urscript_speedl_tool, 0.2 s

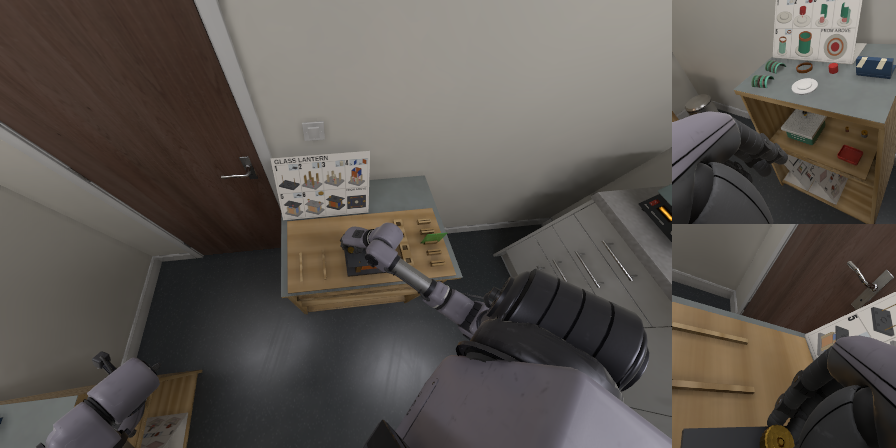R 58 814 317, 0 100 0, -88 0 47, 17, tips 14 30 125, 22 62 126, 5 61 125, -12 43 56, -28 40 51. L -479 663 -105, -25 94 23, 53 -7 84, 96, tips 15 12 123, 26 -105 124, 5 -106 125, -16 -106 122, -40 -102 103. Base. Camera 1822, 0 88 47, 100 0 0

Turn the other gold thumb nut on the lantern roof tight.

speedl(in_tool([-0.001, -0.002, 0.000, 0.01, 0.02, 1.00]), a=5) # right
rq_move(249) # right
set_thumb([0.000, 0.000, 0.000]) # right
set_index([0.000, 0.000, 0.000]) # right
set_middle([0.000, 0.000, 0.000]) # right
set_ring([0.000, 0.000, 0.000]) # right
set_little([0.000, 0.000, 0.000]) # right
speedl(in_tool([0.000, 0.000, 0.000, 0.00, 0.00, 0.00]), a=5) # left
rq_move(0) # left
set_thumb([0.000, 0.000, 0.000]) # left
set_index([0.000, 0.000, 0.000]) # left
set_middle([0.000, 0.000, 0.000]) # left
set_ring([0.000, 0.000, 0.000]) # left
set_little([0.000, 0.000, 0.000]) # left
set_base([0.000, 0.000, 0.00])
